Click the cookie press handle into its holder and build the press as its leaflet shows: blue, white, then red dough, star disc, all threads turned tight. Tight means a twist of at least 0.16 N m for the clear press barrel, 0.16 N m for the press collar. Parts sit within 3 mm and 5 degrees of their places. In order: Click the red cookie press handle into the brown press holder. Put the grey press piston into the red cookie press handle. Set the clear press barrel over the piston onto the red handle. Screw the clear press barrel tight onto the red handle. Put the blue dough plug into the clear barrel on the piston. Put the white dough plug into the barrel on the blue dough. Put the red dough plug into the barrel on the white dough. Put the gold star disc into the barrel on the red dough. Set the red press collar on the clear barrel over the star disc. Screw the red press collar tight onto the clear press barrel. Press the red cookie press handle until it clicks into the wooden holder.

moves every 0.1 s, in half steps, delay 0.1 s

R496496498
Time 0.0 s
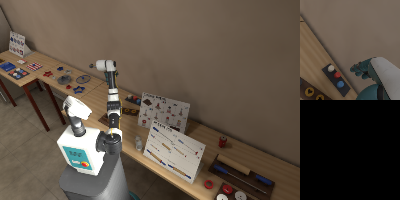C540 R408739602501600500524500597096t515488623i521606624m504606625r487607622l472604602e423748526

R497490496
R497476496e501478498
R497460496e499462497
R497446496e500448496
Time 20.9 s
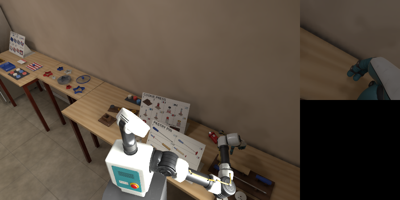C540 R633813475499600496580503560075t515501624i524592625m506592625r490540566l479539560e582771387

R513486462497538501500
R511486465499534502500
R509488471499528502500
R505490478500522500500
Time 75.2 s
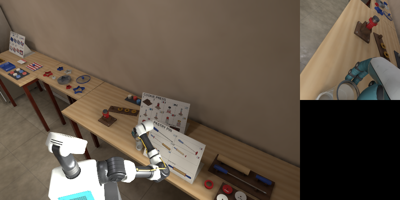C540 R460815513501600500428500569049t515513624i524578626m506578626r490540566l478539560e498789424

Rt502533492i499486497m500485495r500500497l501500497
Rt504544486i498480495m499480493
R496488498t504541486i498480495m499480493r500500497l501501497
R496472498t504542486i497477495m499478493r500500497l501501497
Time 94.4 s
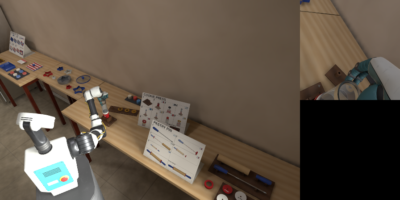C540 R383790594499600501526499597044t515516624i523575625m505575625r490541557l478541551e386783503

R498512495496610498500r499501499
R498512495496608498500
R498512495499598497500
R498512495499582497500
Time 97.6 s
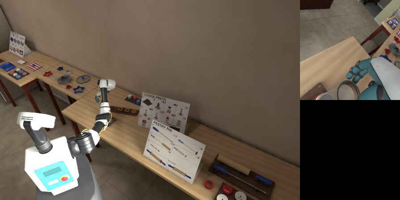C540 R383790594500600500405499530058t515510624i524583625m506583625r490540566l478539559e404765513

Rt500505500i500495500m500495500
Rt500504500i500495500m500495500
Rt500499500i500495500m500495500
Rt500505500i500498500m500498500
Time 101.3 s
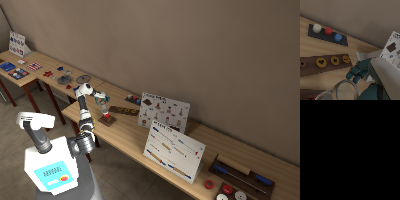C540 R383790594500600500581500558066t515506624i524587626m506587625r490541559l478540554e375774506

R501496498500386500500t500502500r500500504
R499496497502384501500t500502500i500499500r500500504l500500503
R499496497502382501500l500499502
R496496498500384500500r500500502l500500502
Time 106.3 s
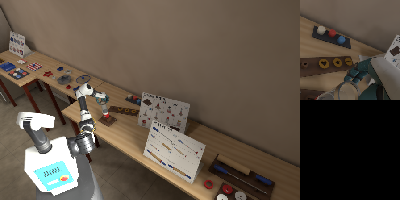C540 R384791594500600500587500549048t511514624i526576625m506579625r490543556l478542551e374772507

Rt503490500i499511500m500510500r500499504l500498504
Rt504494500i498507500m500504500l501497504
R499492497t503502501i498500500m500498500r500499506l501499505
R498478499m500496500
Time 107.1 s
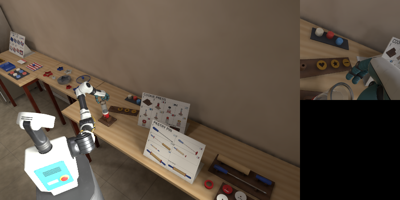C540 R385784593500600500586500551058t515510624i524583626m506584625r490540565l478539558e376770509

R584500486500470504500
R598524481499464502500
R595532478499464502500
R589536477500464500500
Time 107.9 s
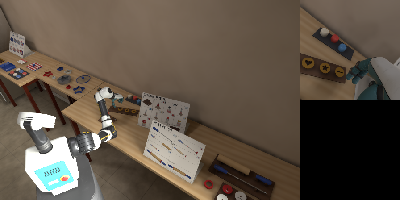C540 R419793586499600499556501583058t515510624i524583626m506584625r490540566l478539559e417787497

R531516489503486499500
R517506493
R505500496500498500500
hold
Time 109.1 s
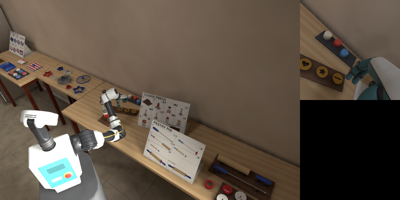C540 R424796597500600500546500589058t515510624i524583626m506584625r490540566l478539559e428787510

B536450527
B537450527
B536451526
B532456524
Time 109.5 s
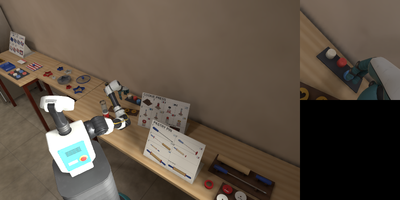C540 R423797627499600500538501592058t515510624i524583626m506584625r490540566l478539559e434787539

B528462521
B521471516
B513482510
B506492504
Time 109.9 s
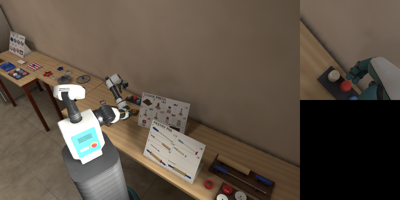C540 R420797647499600499533501594058t515510624i524583626m506584625r490540566l478539559e435787556

hold
hold
hold
hold
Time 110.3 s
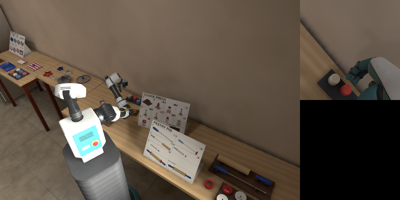C540 R419796646500600500533500594058t515510624i524583626m506584625r490540566l478539559e436787557

hold
hold
hold
hold
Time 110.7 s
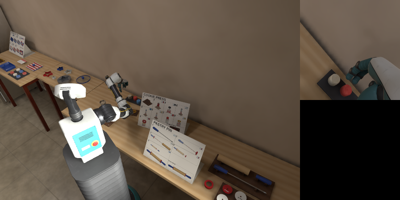C540 R420797648499600500533501594058t515510624i524583626m506584625r490540566l478539559e435787557

R514504496
R532516499500502500500
R552528500500504500500
R564536499500506500500
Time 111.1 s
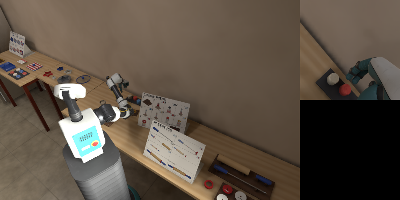C540 R424799647500600500534501594058t515510624i524583626m506584625r490540566l478539559e442786555

R577544500501506498500
R584552499501506498500
R584560499502506501500
R578564498502506501500
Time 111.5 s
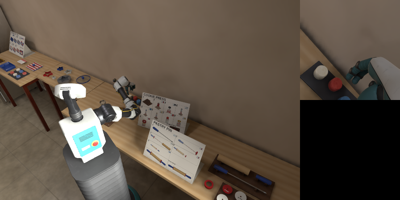C540 R440810648500600500537500593058t515510624i524583626m506584625r490540566l478539559e457783550

R562564499
R541560499501504498500
R522552498
R508540497
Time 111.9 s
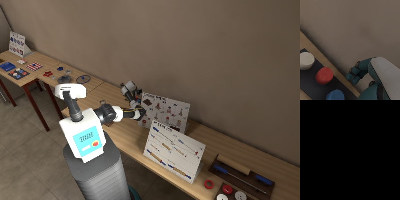C540 R452823648500600500540500591058t515510624i524583626m506584625r490540566l478539559e461784546

R501520498
hold
hold
hold
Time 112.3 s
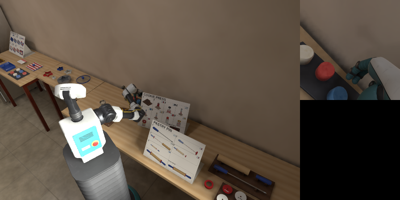C540 R452828648501600500540500591058t515510624i524583626m506584625r490540566l478539559e460785546

R501508503
R503520506499500502500
R502532505
R499534502
R499530497
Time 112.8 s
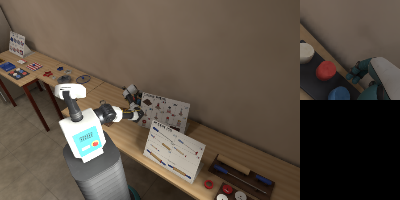C540 R453833649500600499540501591058t515510624i524583626m506584625r490540566l478539559e456787546

R499520497
R499508497
hold
hold
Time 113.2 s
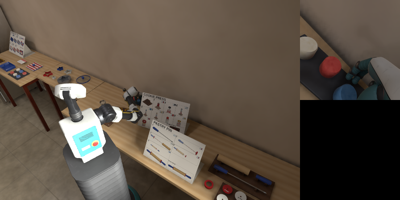C540 R453837649500600500540500591058t515510624i524583626m506584625r490540566l478539559e455788546

Rt500505500i500495500m500495500
hold
Rt500505500i500495500m500495500
Rt500504500i500495500m500495500
Rt500504500i500494500m500495500
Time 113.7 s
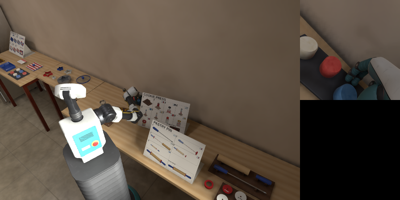C540 R453837649500600500540500591048t515515624i524578626m506578625r490540566l478539559e455789546

Rt500504500i500494500m500495500
Rt500504500i500494500m500495500
Rt500504500i500494500m500495500
Ri500494500m500495500
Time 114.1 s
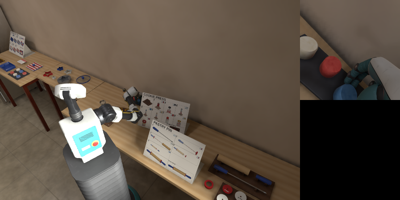C540 R453837649500600500540500591037t515519624i524571626m506572625r490540566l478539559e455788546

Rt500501500i500498500m500499500
Rt500505499i499498499m500498499r500500499
Rt501510498i499496498m500497498r500500497l500500497
R499494497t501512498i499495498m500496498l501500497
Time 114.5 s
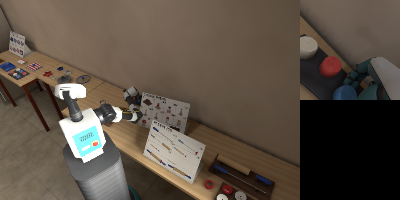C540 R453837649500600500540500591034t515520624i524569625m506570625r490540565l478539559e455788546

R499480497r500500497
R497464496t501511498i500494499m500495499r500500497l501501498
R486450493500492500500l501501498
R475442487500484500500t500510498i499493499m500495499r500500497l500500498
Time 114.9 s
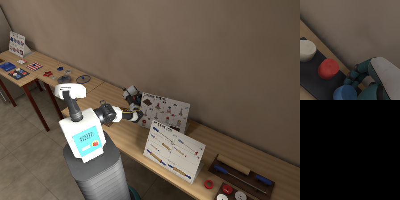C540 R452832649500600500539500592031t516522624i524568625m506569625r490540561l479540555e458787546

R459436479500476500500r500500497l500500498
R448434470498470499500
R437432465497464501500r500501497l500501498
R432432462497462501500
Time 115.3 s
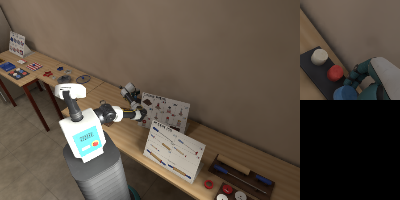C540 R442819644500600499520501598030t515523624i523567625m507568625r490541558l479540553e466781544

R427432457497462501500
R426432457497462501500t501510499m499495499r499501499l500501499
R425432454500460500500
R426434452500460500500
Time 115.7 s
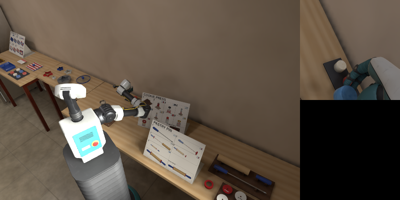C540 R428806635501600499493501600029t515523624i523567625m506568625r490542556l478542551e474771544

R426436448499460502500
R424436447499460502500
R425436445499460502500
R424436442499462502500
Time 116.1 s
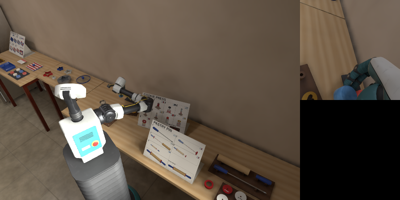C540 R413794625501600499465501594028t515524624i523567625m506568625r490542556l478542551e480756546

R425438440499462502500e493490514
R425442440499460502500
R427446437499460502500
R431452434500462500500
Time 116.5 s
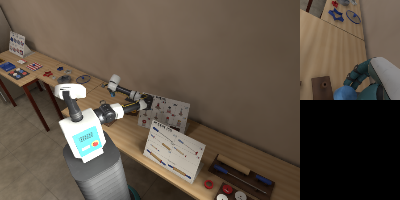C540 R399782612501600499441501581028t515524624i523566625m506568625r490542556l478542551e476759549

R433458433500462500500
R437466435501464503500
R447480443501468503500
R456492450500474500500
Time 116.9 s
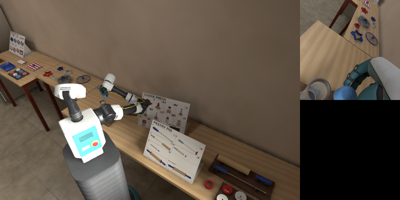C540 R387776599500600501423499564028t515524624i523566625m506568625r490542556l478542551e466771552

R469508464498482499500
R479518475500488500500
R489516487
R494504495499498502500
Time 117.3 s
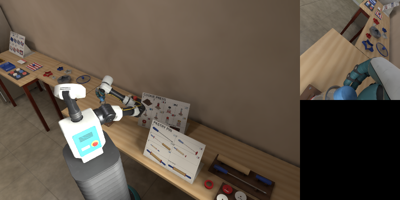C540 R383779594500600501417500556028t515524624i523566625m506568625r490542556l478542551e461778551

R496498498t500510498i500495499r500501499
hold
hold
R494500499500500496500
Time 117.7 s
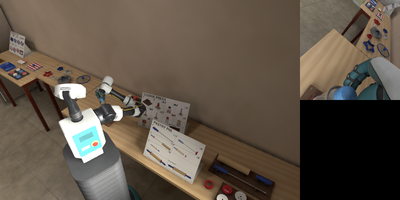C540 R383779594499600500417499556028t515524624i524566625m506568625r490543556l478542551e462777551

R491502500502500492500
R491504500
R494506499
R498510499
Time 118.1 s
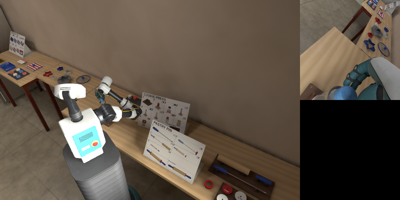C540 R382780594503600501417502556028t515524624i524566625m506568625r490543556l478542551e454784551

R499512497
R499514497
R496514498
R495514497
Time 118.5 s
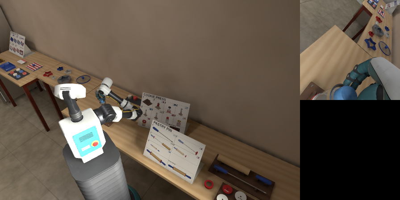C540 R383784594503600501417502556028t515524624i524566625m506568625r490543556l478542551e454786549

R495514497
R496508498
hold
hold
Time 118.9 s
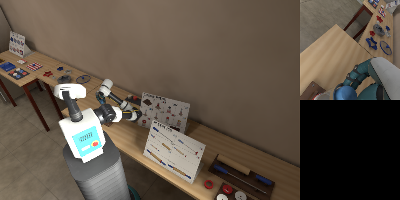C540 R383786594503600501417502556028t515524624i524566625m506568625r490543556l478542551e454787548

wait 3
R496498500
hold
R496498500
R496498500
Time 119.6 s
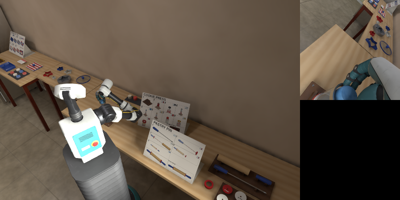C540 R383786594503600501417502556028t515524624i524566625m506568625r490543556l478542551e454788548

hold
hold
Rt500505499i500498500m500498500
Rt501500500i500501500m500499500
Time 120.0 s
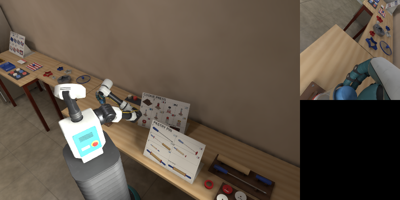C540 R382786594503600501417502556028t515524624i524566625m506568625r490543556l478542551e453788548

Rt500498500i500502500m500502500
Rt500496500i500505500m500504500
Rt500490500i500513500m500511500r500499502l500499501
Rt500489500i500516500m500511500r500498506l500500503
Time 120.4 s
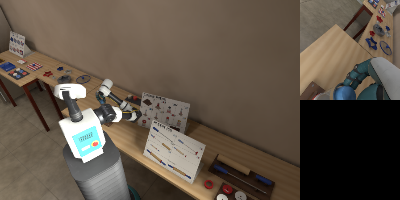C540 R382786594503600501417502556037t515519624i524570625m506572625r490542556l478542551e453788548

Rt500493500i500516500r500499504l500499504
Rt500498500i500507500m501505500r500499503l501497504
Ri500499500m501504500r500499505l501498505
Ri500496500m500502500
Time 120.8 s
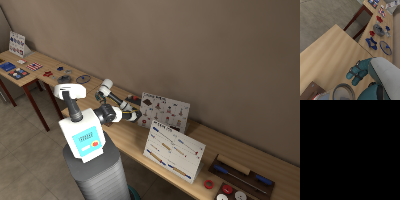C540 R382786594503600501417502556055t515512624i524584625m506581625r490540562l478539556e453788548

R496488498t500498500i500499500m500502500r500500504
R496468498l500500501
R506462514500504500500l500500501
R521474538500510500500r500500501
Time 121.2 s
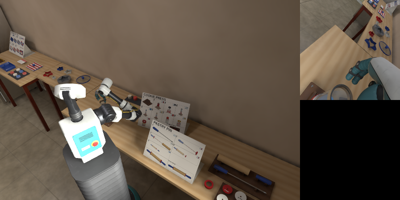C540 R383782595503600501418502557057t515511624i524583625m506583625r490540565l478539559e454785550

R538496565500518500500
R549516580500522500500
R553530589499524502500
R554538591501524503500
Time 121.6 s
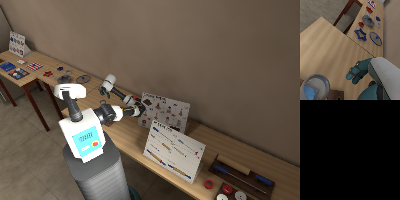C540 R393784610502600499426502568057t515510624i524583625m506583625r490540566l478539560e463776551

R554544591502524501500
R554546591503524499500
R551546588502524501500
R551548588502524501500
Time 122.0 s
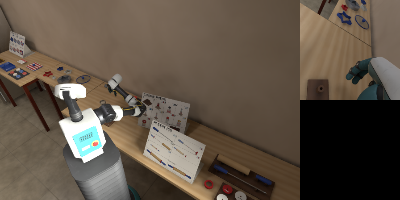C540 R404794629501600499439501579057t515510624i524583625m506583625r490540566l478539560e461778551

R554552587503524499500
R554552587503524499500
R552554586503524499500
R550554585503524499500
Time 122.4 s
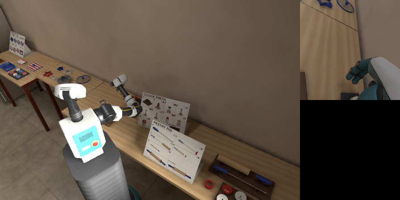C540 R416805647501600499453501588057t515510624i524583625m506583625r490540566l478539560e452781555

R548556581503522499500
R547560579503522499500
R541562569503518499500
R532558555503516499500
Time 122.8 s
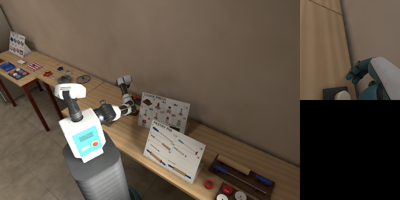C540 R426818664500600499467501594057t515510624i524583625m506583625r490540566l478539560e439779562

R522550536503510499500
R510542519503506499500
R503528506
R498512499
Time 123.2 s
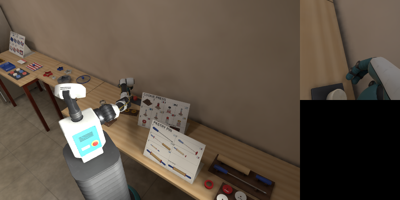C540 R429828670500600500472500596057t515510624i524583625m506583625r490540566l478539560e431775567

hold
hold
hold
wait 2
R500494496
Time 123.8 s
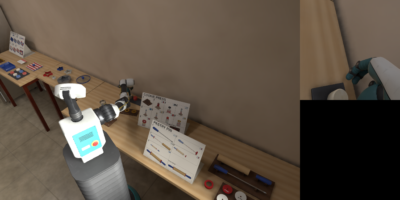C540 R429828670500600500472500596057t515510624i524583625m506583625r490540566l478539560e431775567

R503492495
hold
hold
hold
R500508496500502500500
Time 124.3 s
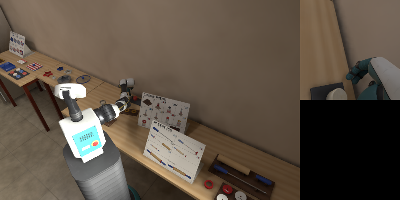C540 R430828670500600500472500596057t515510624i524583625m506583625r490540566l478539560e431775567

R502520496
R502530496
R502530496
R500526496
